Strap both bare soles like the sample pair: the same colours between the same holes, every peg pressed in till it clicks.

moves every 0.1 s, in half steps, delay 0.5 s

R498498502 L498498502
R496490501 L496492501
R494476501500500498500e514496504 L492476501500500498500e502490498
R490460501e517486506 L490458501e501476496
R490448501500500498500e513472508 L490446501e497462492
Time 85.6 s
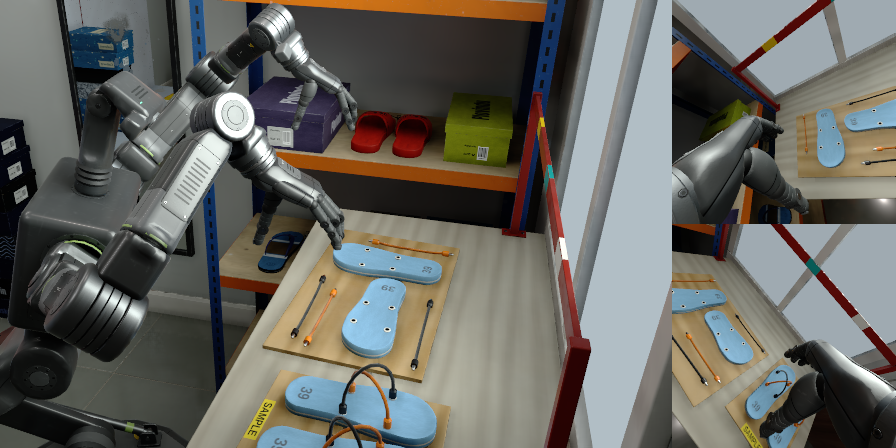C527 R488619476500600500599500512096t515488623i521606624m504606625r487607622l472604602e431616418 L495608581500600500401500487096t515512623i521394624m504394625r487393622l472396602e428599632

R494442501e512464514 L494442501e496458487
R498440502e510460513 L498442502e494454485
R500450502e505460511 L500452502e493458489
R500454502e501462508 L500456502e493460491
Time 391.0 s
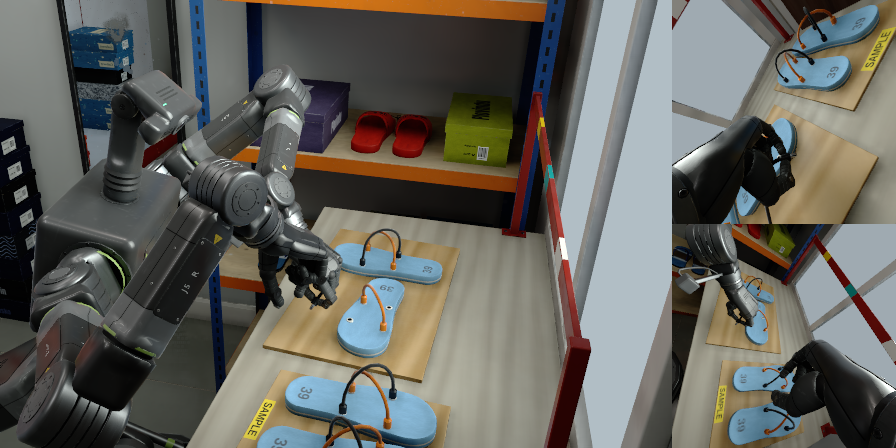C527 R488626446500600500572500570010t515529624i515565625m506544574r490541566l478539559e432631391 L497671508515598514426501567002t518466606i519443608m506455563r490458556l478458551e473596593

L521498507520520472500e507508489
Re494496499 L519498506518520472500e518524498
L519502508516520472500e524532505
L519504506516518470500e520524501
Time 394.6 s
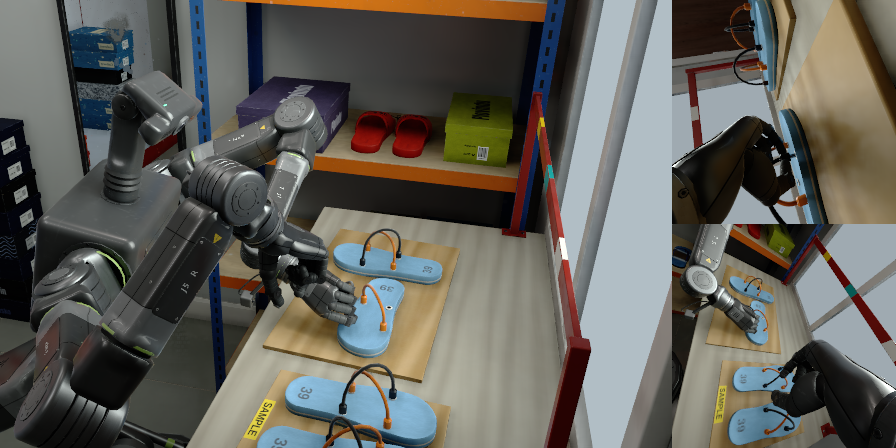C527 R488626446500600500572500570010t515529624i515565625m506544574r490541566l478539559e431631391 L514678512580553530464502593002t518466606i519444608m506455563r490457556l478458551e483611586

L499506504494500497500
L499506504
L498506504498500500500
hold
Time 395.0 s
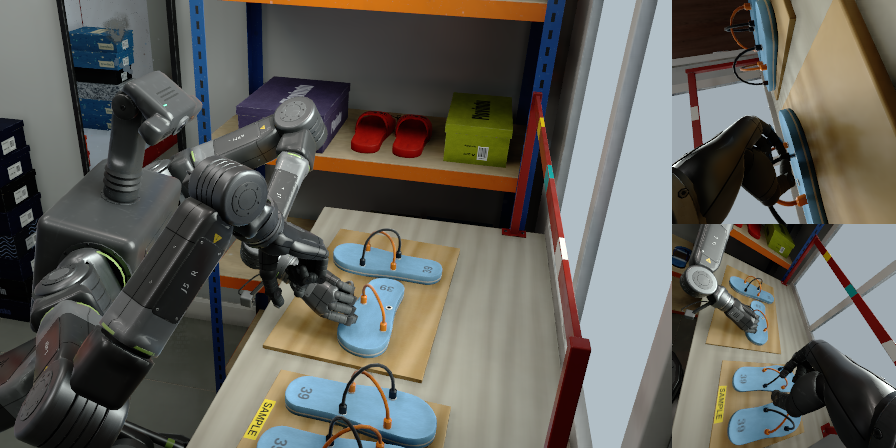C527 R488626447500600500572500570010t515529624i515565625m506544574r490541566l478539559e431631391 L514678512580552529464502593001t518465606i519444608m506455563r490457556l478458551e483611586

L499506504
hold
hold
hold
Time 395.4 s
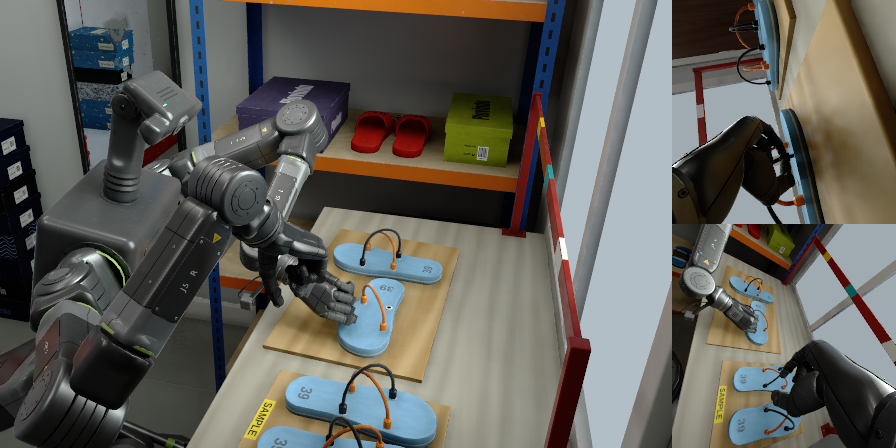C527 R488626447500600500572500570010t515529624i515565625m506544574r490541566l478539559e431631391 L514679512581552527465506593001t518465606i518443608m506455563r490457556l478458551e484613587

hold
L498506504498500500500t503480488i504519487
L498510504496500499500
L498514504496500499500
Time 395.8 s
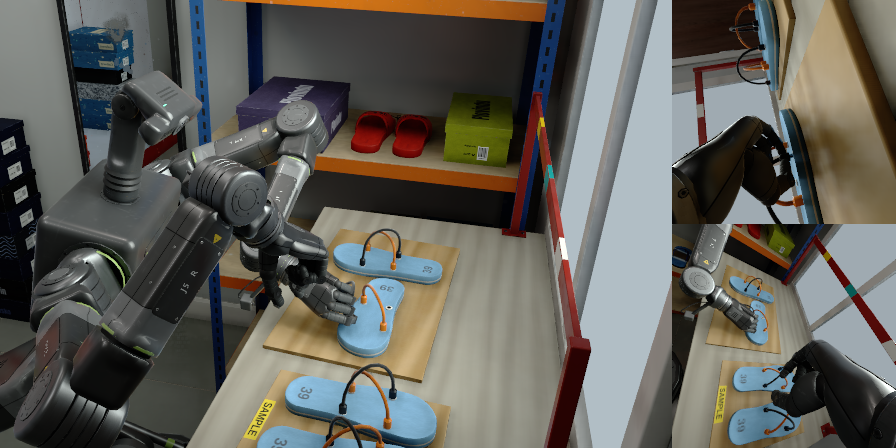C527 R488626446500600500572500570010t515529624i515565625m506544574r490541566l478539559e431631391 L514679512581552527465507593001t518465606i518443608m506455563r490457556l478458551e484613587

L498514504
L499516506498500500500
L499516506498500500500
L499518506498500500500
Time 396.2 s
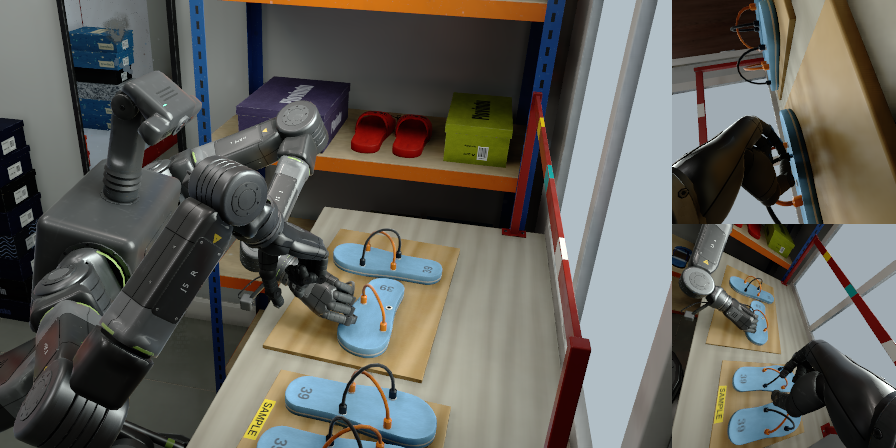C527 R488626446500600500572500570010t515529624i515565625m506544574r490541566l478539559e431631391 L514679512581552527465508593001t517465606i518443608m506455563r490457556l478458551e484614587

L499518506
hold
Li505520485
hold
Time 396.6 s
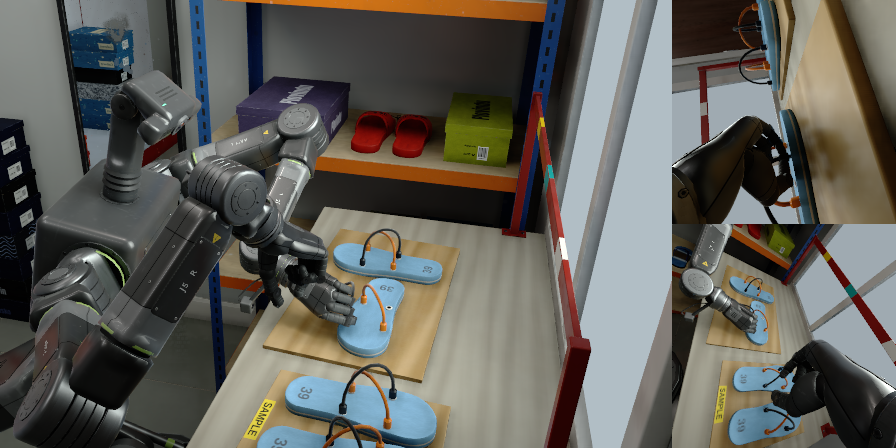C527 R487626447500600500572500570010t515529624i515565625m506544574r490541566l478539559e431631391 L514680512582551525465511593001t516465606i519443608m506455563r490457556l478458551e485615588

hold
L497512506498500500500
L497514506
hold
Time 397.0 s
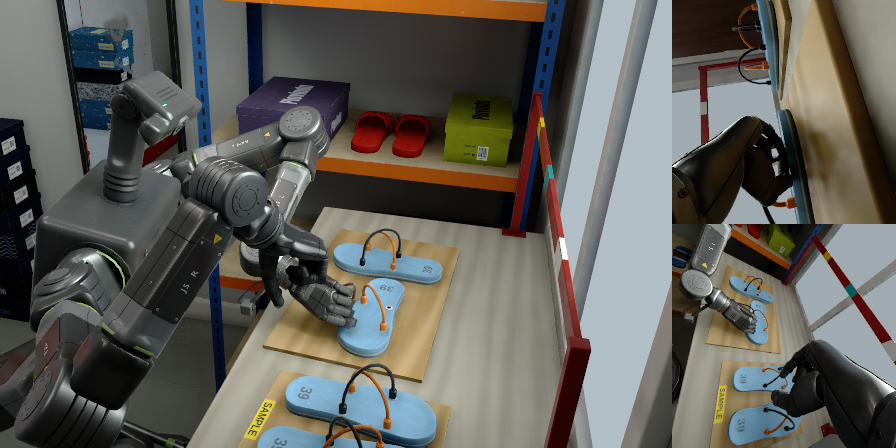C527 R488626446500600500572500570010t515529624i515565625m506544574r490541566l478539559e431631391 L514681512582552525465511593000t515464605i519443609m506455563r490457556l478458551e485617588

hold
hold
L497506506
L497498506t504485492i504516490
Lt501495498i501506497
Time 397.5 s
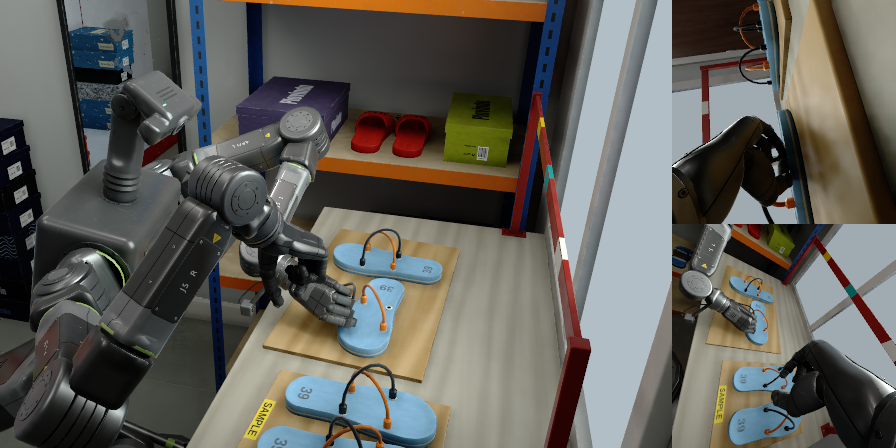C527 R488626447500600500572500570010t515529624i515565625m506544574r490541566l478539559e431631391 L514681512582551524465513593000t515464605i518443609m506455563r490457556l478458551e485617588

Lt500501500i500499500
L498498504t500501500
Lt500502500i500498500
Lt500503501i500498500
Lt500506501i499494499m500500502r500501501l500501501
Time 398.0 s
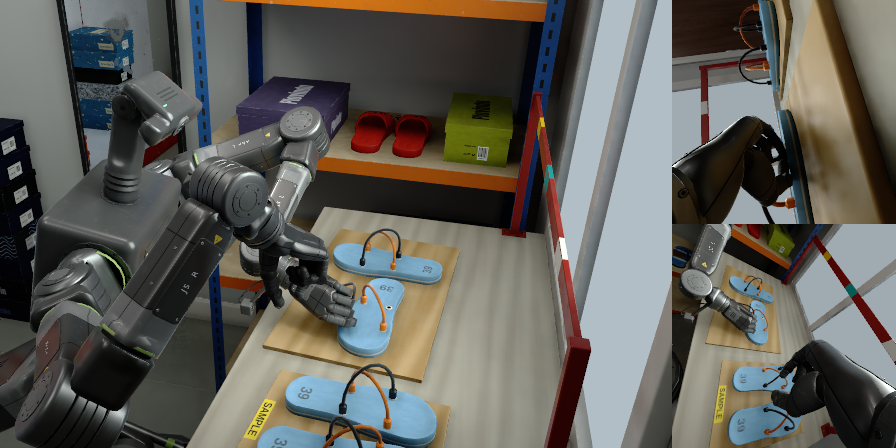C527 R488626446499600500572500570010t515529624i515565625m506544574r490541566l478539559e431631391 L514681512582552524465512593000t515464606i518443609m506455563r490457556l478458551e485617588

Lt501505500i499493499m500501506r500501502
Lt502503500i500496499m500500506r500502506l501502505
Li500499500m500500506r500501504l501501504
L500498502502500500500m500500505
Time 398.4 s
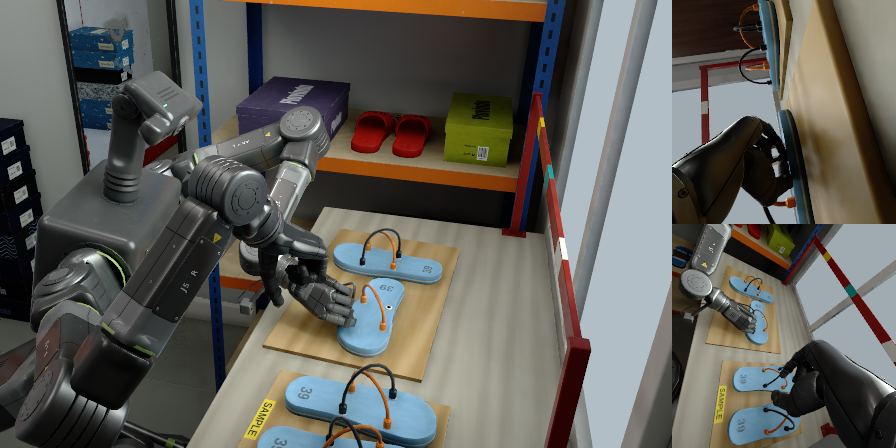C527 R488626447500600500572500570010t515529624i515565625m506544574r490541566l478539559e431631391 L513681512582552524465512593004t515466606i518440609m506455563r490457556l478458551e485617588

Lt502500500m500501504r500500502l501501503
L498494502504500501500
L492492499r500500502
L484488496502500500500m500500501r500500502l500500502e498484488
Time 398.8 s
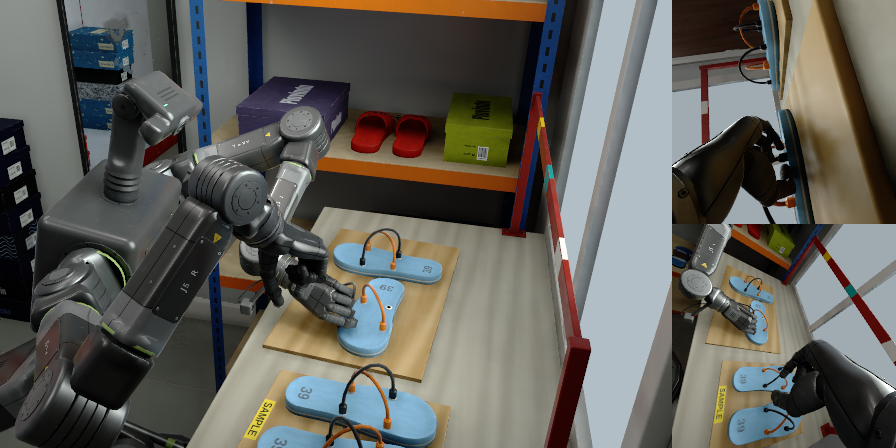C527 R488626447500600500572500570010t515529624i515565625m506544574r490541566l478539559e431631391 L514681512582552524465512593012t516472606i518434608m506456569r490459560l478460554e485617588

L474482495r500500502e494480485
L467472492502500502500r500500502
L464462495501500508500
L471446502498502514500r500501501
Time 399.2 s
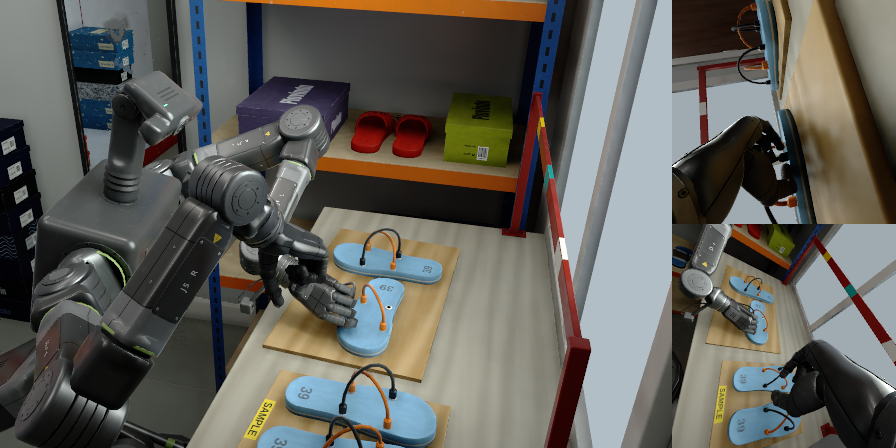C527 R488626447500600500572500570010t515529624i515565625m506544574r490541566l478539559e431631391 L514681512582552525465510593011t518472606i517434608m506457573r490459563l479461557e485616588

L480434516493502521500
L489424525493504527500e459456586
L495420536492506533500e447460598
L498422546490506535500
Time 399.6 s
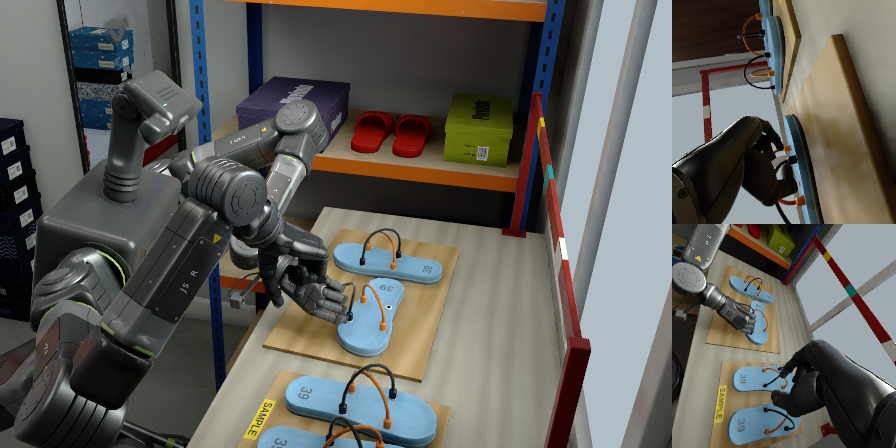C527 R488626446500600500572500570010t515529624i515565625m506544574r490541566l478539559e431631391 L508677511581552526465508593011t518472606i517434608m506457574r490459565l479461559e484612585

L497434558489506537500
L497446570489506539500
L498458582489506539500
L497466590489504537500
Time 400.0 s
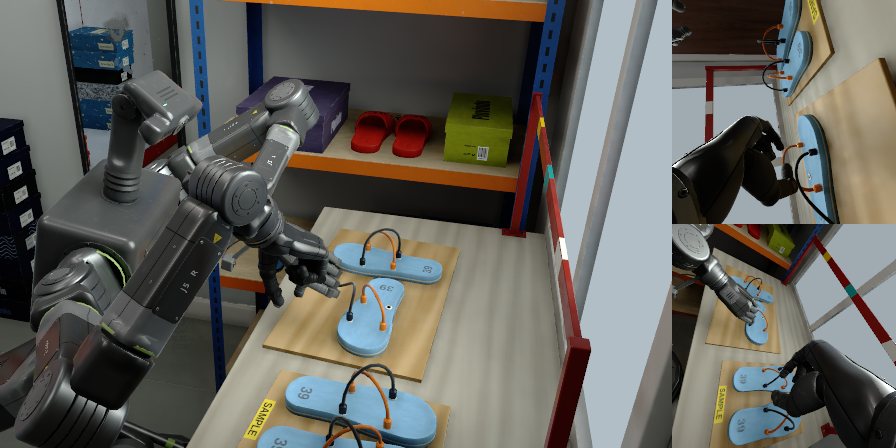C527 R488626447500600500572500570010t515529624i515565625m506544574r490541566l478539559e431631391 L504664514572566522466506594011t518472606i517434608m506457574r490460566l479461559e478604596

L496468592491504537500
L497470590491506537500
L499470591491506537500e465540550
L499470591493504537500e469530538
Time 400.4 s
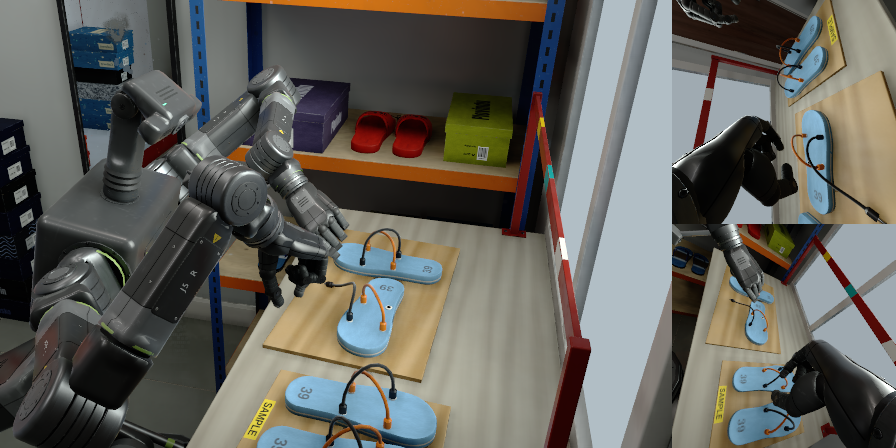C527 R488626447500600500572500570010t515529624i515565625m506544574r490541566l478539559e431631391 L503651526553584513469505595011t518472606i517434608m506457574r490460566l479461559e466603618

L495472584493504535500e476524527
L495476572496504532500
L497482554497504524500
L497488536500502516500
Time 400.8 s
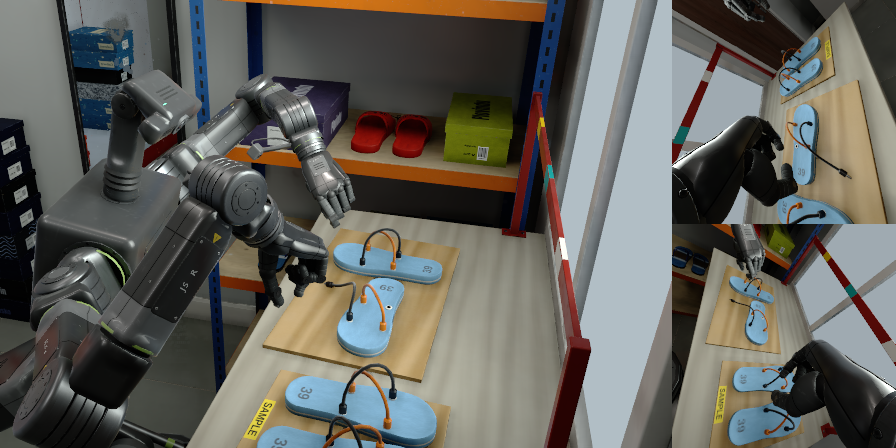C527 R488626447500600500572500570010t515529624i515565625m506544574r490541566l478539559e431631391 L502645544530595505471504596011t518472606i517434608m506457574r490460566l479461559e456612636

L498492516501500508500
L497496506
hold
L498498500500500500500
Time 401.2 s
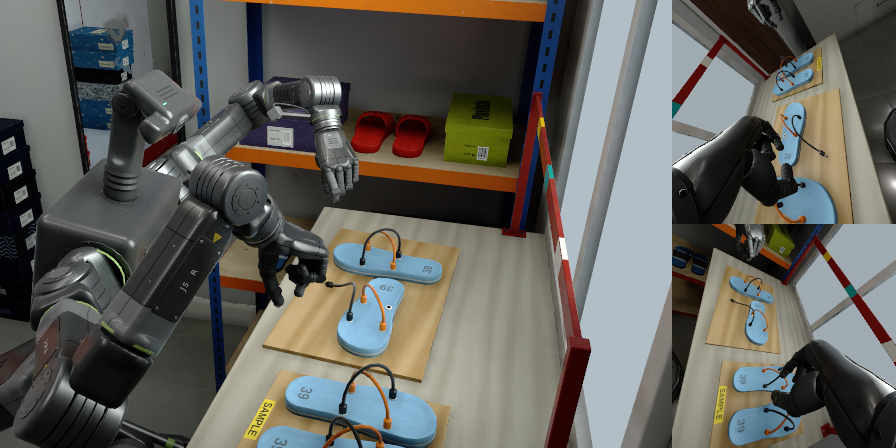C527 R488626447500600500572500570010t515529624i515565625m506544574r490541566l478539559e431631391 L501640560507600500473502596011t518472606i517434608m506457574r490460566l479461559e451618643

L498498500
hold
hold
hold
hold
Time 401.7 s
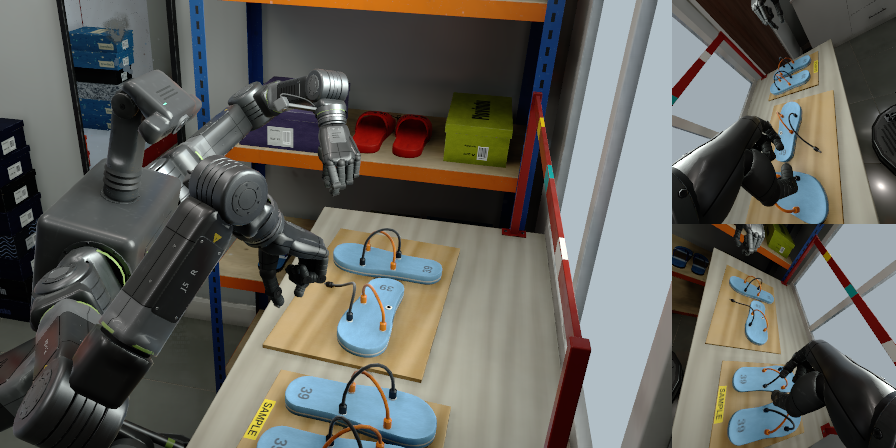C527 R488626447500600500572500570010t515529624i515565625m506544574r490541566l478539559e431631391 L501639564501600499473501596011t518472606i517434608m506457574r490460566l479461559e450619643

Lt500503505i499496506
Lt500513514i497484515
Lt501526517i498470515
Lt498533511i499468507
Lt498525503
Lt497513499i500492499
Lt498506499
hold
